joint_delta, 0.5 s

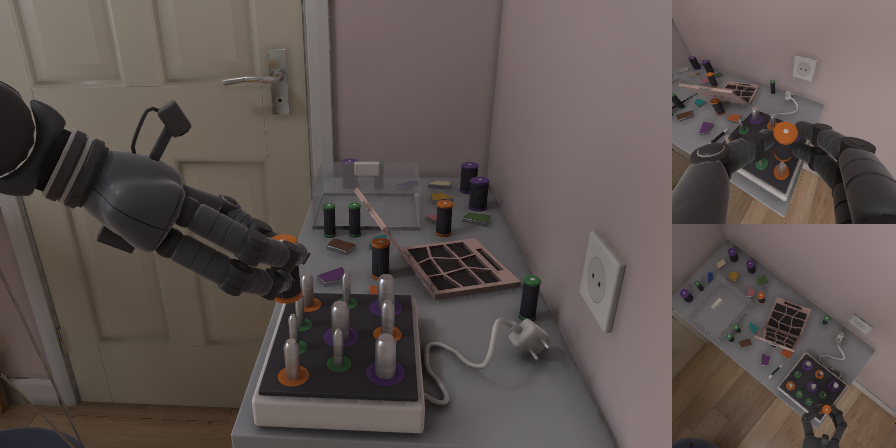R joints 133 72 -138 131 -29 -25 -155, 765 -334 199, 78 27 -57, 33 -94 0, 22, tips 0 -22 176, 15 22 178, -15 22 178. Torso joints 570. Base. Camera 832 -800 441, -1 91 -41, 100 0 -3

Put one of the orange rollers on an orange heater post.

R428517529496534479448486t500509497i500493498m500493498 T502 B500500499
